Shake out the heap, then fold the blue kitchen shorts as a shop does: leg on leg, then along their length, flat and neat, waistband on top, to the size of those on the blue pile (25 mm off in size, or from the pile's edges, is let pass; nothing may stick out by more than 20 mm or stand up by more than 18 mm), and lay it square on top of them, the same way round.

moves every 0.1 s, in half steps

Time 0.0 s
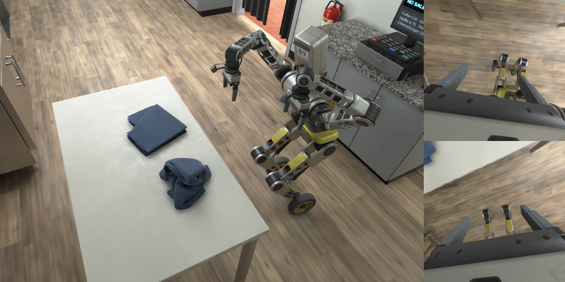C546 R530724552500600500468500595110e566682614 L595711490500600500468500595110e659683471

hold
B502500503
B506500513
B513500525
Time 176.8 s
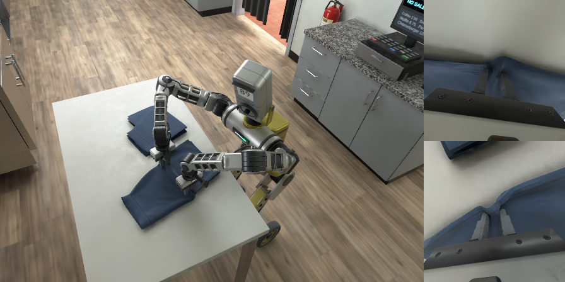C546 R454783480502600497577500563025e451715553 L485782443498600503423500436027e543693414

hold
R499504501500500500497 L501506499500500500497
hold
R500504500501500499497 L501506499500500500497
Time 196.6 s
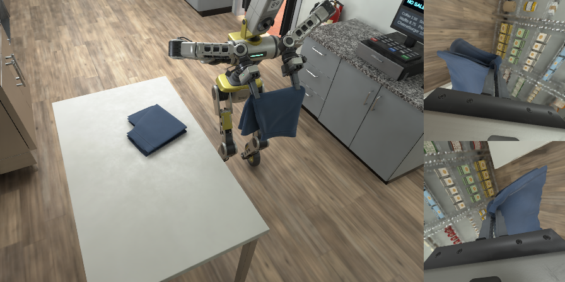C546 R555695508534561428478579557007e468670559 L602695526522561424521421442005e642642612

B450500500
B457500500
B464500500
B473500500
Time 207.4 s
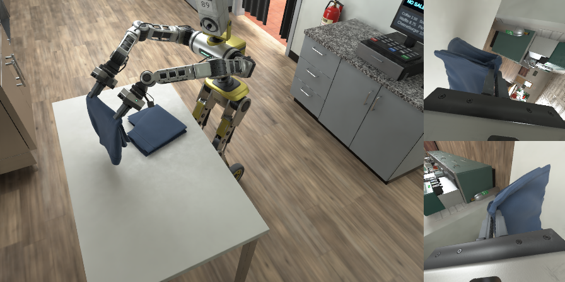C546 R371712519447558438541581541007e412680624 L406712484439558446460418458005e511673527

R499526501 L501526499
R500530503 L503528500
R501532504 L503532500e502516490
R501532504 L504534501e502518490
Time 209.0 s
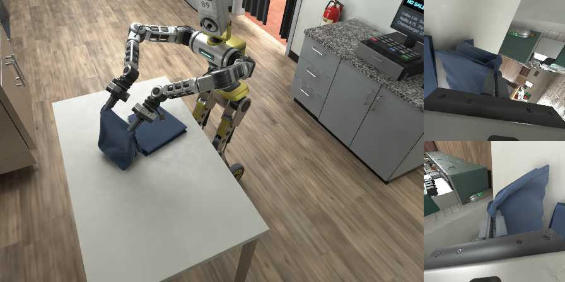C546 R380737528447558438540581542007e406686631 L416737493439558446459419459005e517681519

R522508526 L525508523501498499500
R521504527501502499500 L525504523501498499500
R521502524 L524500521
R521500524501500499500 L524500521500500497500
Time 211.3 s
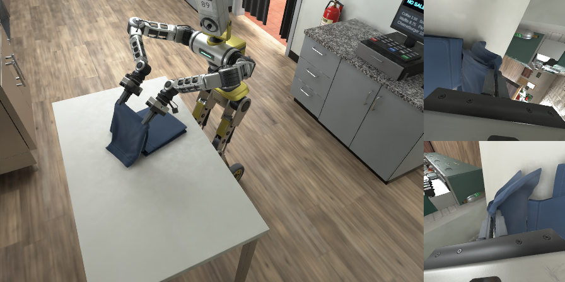C546 R393738542448560439542580543007e403683641 L429738507440560447458420457005e525677517

R517500520501500499500 L518500516500500497500
R520500523 L522500520
R521498524 L525500523
R522498526 L525498523
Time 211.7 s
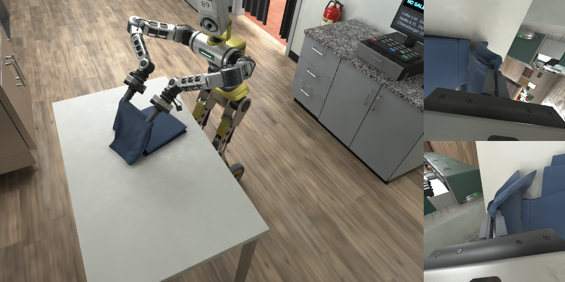C546 R397738546449561439543579543007e402683644 L433738511441561447457421456005e528676517

R522500526503502500500 L525498523501500499500e510490502
R524500527 L527500524e507488504
R524500527501500499500 L527502524500498497500
R524502527 L527502524
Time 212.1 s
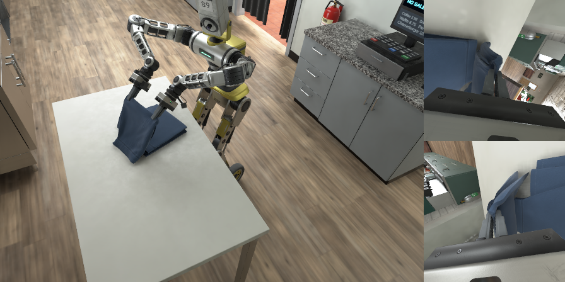C546 R403739552449562440543579544007e402682647 L439739517441562448457421456005e530674517

R524504527501502499500 L528504526500500497500
R524506527e501492507 L528506526
R524506527 L527506524501500499500
R524508527503500500500 L525506523
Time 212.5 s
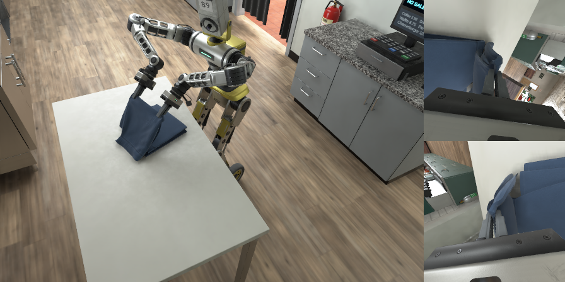C546 R409740558450562440544578545007e402682649 L444740523441563449456422455005e532674516

R524510527 L527510524500498497500
R524514527501502499500 L527516524500498497500
R524518527501502499500 L524520524e494500500
R522520526 L525520523500500497500
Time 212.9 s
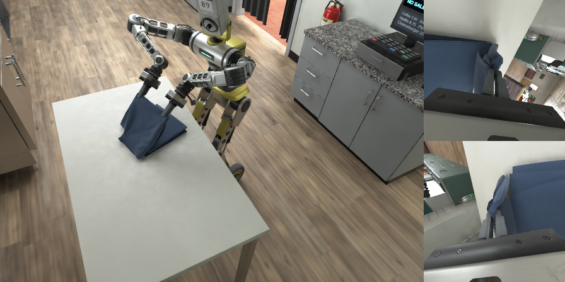C546 R414743563450563441544577545007e401683650 L450744528442563449456423454005e531675516

R521522524501500499500 L524518521500500497500
R520520523 L522520520
R518520521503502500500 L521520519501500499500
R517520520503502500500 L520520517
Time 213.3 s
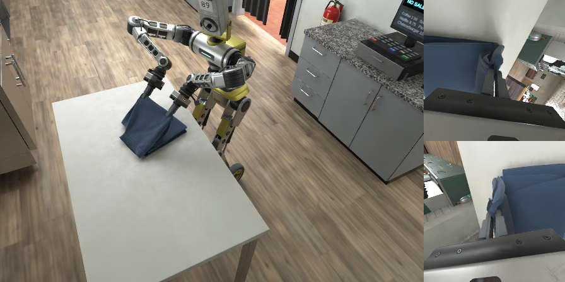C546 R418748568450564442545577546007e401685649 L454748532442564450455423454005e530677516

R517518517501500499500 L518520516500498497500
R514516517501500499500 L517518514
R511516514 L514516511500500497500
R508514511 L513514510
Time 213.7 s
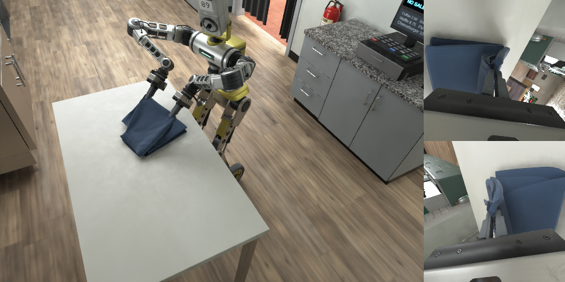C546 R421751570451565442545576546007e400688649 L457751535443565450455424453005e529679515

R506510509e500498497 L510510507
R503506506 L504508504500500497500
L504504501
R500502503 Le497492503
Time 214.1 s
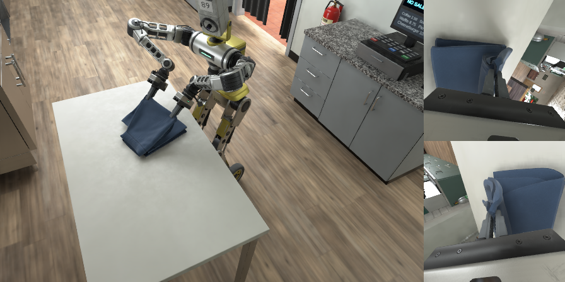C546 R422752571451565442545576546007e400688648 L458753536443565450454424453005e528680515

hold
hold
hold
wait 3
R501502504501500499500 L504506501
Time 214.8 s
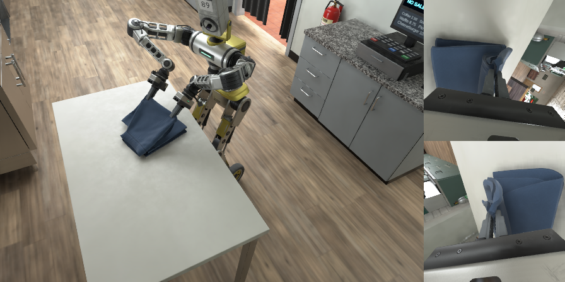C546 R422753571451565442545576546007e400688648 L458752536443565450454424453005e528679516

R504508507 L507510504
R508514511 L511514509
R513520513 L515520513
R515526516503502500500 L518526516500500497500
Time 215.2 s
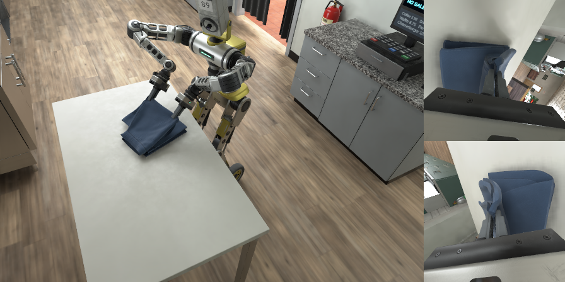C546 R424756573451565442546576547007e400690647 L460756539443565450454424453005e526681515

R517530520 L520530517
R517532520501500499500 L520532517
R515532519501500499500 L518532516501498499500
R514530517 L517532514
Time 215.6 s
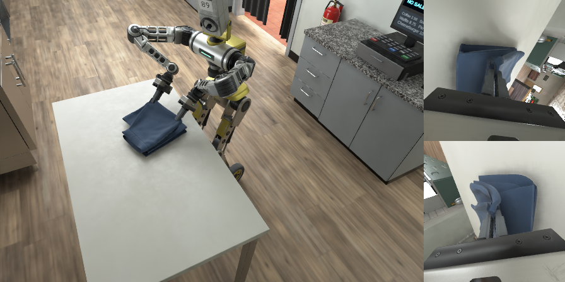C546 R428763577452566443546575547007e400695645 L463763542443566450454425452005e522687515

R514528514 L515530513500500497500e480520505
R511528514 L515528513e480516505
R511528514 L514528511
R510526513 L513526510
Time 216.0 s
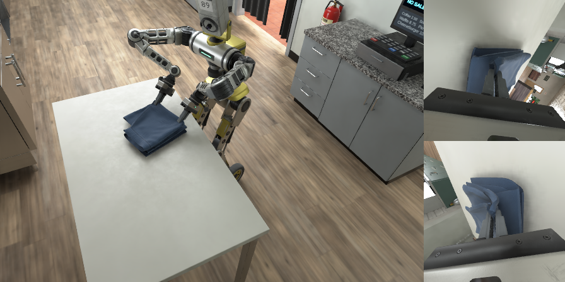C546 R430769580452566443546575547007e400700643 L466769545444566451454425452005e519691516

R508524511 L511524509
R506520509e503510489 L508520506
R504516507 L507518504
R503512506 L506514503
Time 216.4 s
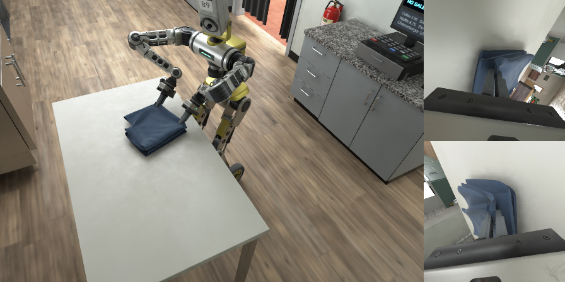C546 R431772581452566442546575547007e400703641 L467772546443566450454425453005e517695516

R501510504 L504512501
hold
hold
hold
R500500503 L504504501
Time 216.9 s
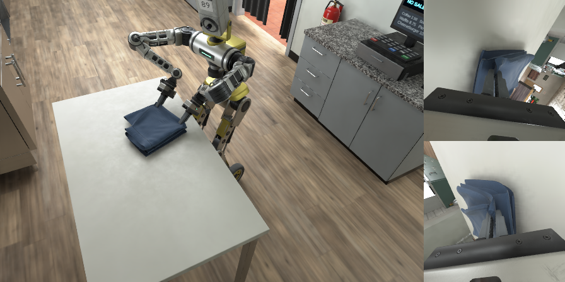C546 R432773581452566442546575547007e400703640 L467772546443565450455424453005e516696516

R500498503503500497500 L504502501503500494500
R500496503 L506500500
R503494506504502499500 L506498503503500494500
R506496506506502497500 L507498504
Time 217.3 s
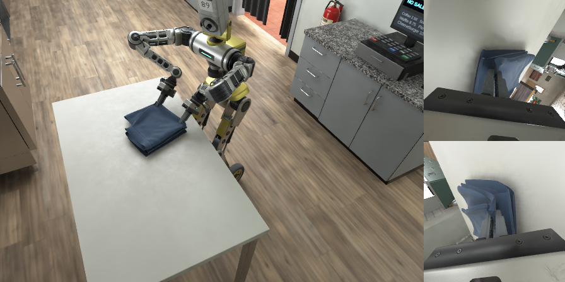C546 R432772582452567444547574548007e400702641 L468772547444567451453426452005e517695516

R506498506 L508498506504498496500
R504500507503500497500 L508500506
R504500507 L507502504501500496500
L506502503
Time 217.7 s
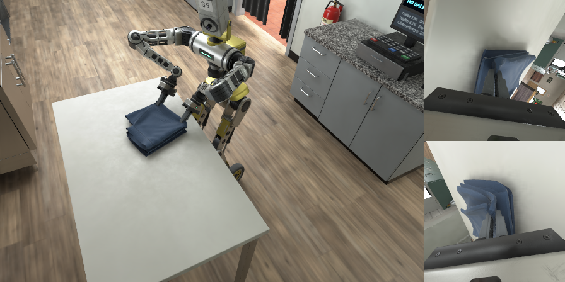C546 R433771582453569444548573549007e400702641 L469771547445569452452428450005e517695516

hold
hold
R503500503503500500515 L503500500500500497517
R503498503
R501496501 L503498500
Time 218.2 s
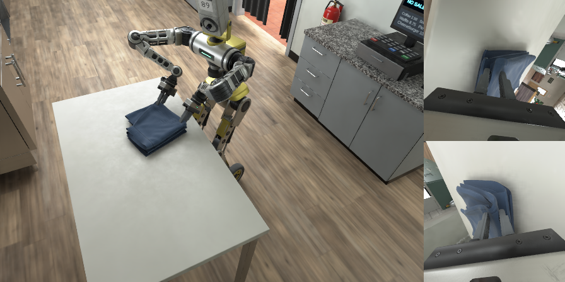C546 R433771583453569445548572550022e400702641 L469771548446569452451428450022e517694516

L500496500500500500500
R500496500
L500498500
hold
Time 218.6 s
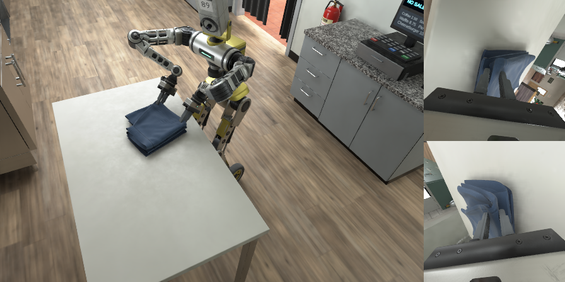C546 R433770583453569445548572550022e400701642 L469771548446569452452428450022e518694516

hold
hold
B495500500
B485500500
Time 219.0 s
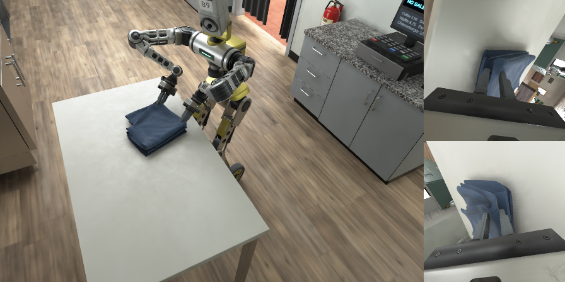C546 R433771583453570445548572550022e401701642 L469771548446569452451428450022e518694516

R501498501 B475500500
B473500501
B483500501
hold
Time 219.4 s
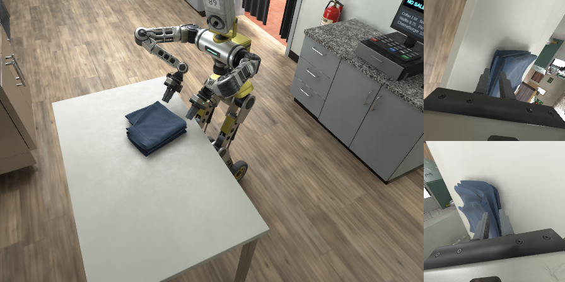C546 R441770591453569445548572550022e408701649 L477770555446569452452428450022e525694523

hold
hold
L501498501
hold
hold
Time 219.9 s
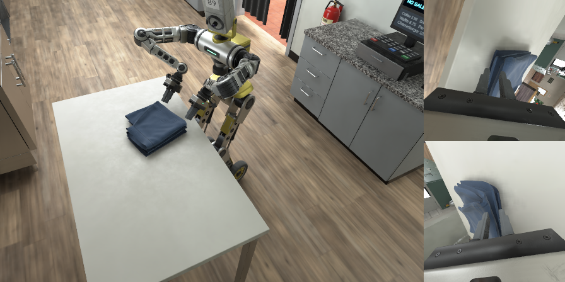C546 R440770590454569445548572550022e407701648 L476770555446569452452428450022e525694523

hold
R500496500501500499520 L500496500501500499520
R500492500503502497500 L500492500503500497500
R500486500506502494500 L500486500506500494500
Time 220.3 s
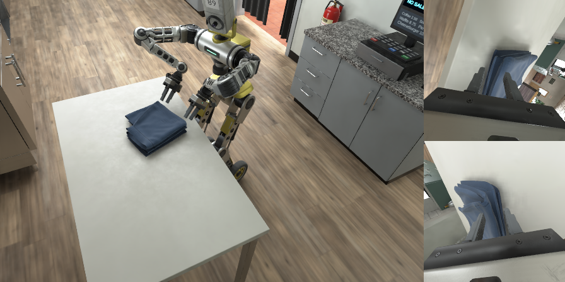C546 R440769590454571447550570551042e407700649 L476769555447571453450430449042e526693523

R499482501507502493500 L501482499506502492500
R497476500510502493500 L500478497507502490500
R496476499513504490500 L497476494510502487500
R493478499513504487500 L497478491511500486500
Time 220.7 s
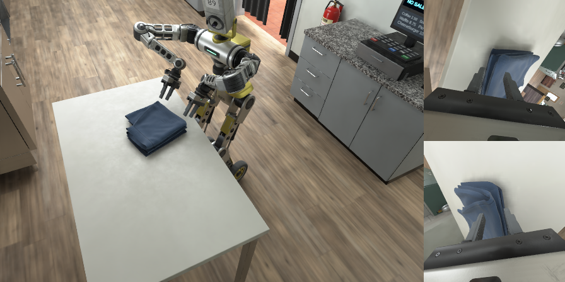C546 R439764590458578454556562555042e407694652 L476764554453578459444438446042e531686522

R492482497514502486500 L496482490513500485500
R489486494517500486500 L493486487514500483500
R485488490519498485500 L492488483517500480500
R480490488520498483500 L488488479519500479500
